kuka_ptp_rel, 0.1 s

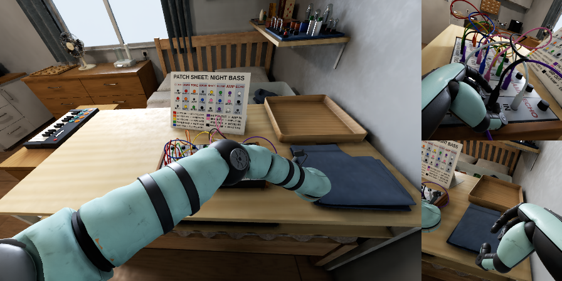R joints -20 108 38 109 143 -55 32, 458 -320 1071, -9 50 -86, 99 17 0, 12, tips 15 22 91, 14 57 92, 5 36 62. L joints 103 -1 -119 51 -157 138 -18, 584 69 862, 77 45 -46, 49 -87 -2, 12, tips 14 -22 90, 14 -56 91, 5 -37 62. Torso joints 200. Base. Head 24 32. Camera 170 33 1327, 67 34 -66, 40 -92 -7

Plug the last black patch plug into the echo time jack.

R: PTP_REL {A1 -0.02, A2 0.01, A3 -0.04, A4 -0.01, A5 0.02, A6 0.04, A7 -0.06}
R: GRIP(12.2)
L: PTP_REL {A1 0.57, A2 0.24, A3 -0.29, A4 0.58, A5 1.93, A6 -1.20, A7 1.08}
L: GRIP(11.9)
